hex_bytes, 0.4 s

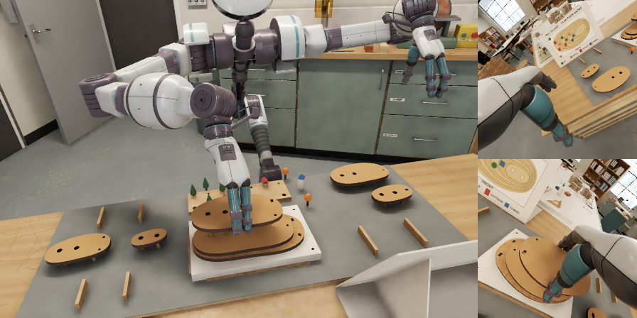R -31 490 599, 0 100 -1, 20 -1 -98, 113, tips 21 -8 153, 30 125 155, 6 124 155. L 543 352 989, 0 100 0, -15 0 99, 119, tips 21 14 152, 30 -130 154, 6 -130 154. Base. Camera 1393, -3 51 86, 100 6 0

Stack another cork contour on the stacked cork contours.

8047E88767C785581E2DE800800800800800800800800800800800800800800800000800800800800800800800800800800800800
